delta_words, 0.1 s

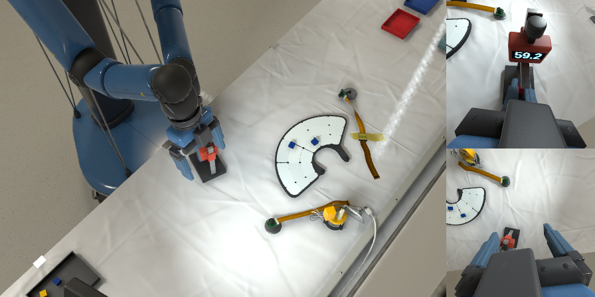R -82 904 539, 20 97 -17, -66 0 -75, 94. L -94 1065 645, 23 71 -67, -95 0 -32, 14. Camera 1099, -4 85 53, 100 4 0

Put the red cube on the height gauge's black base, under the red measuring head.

R right 0 L right 0 open 20
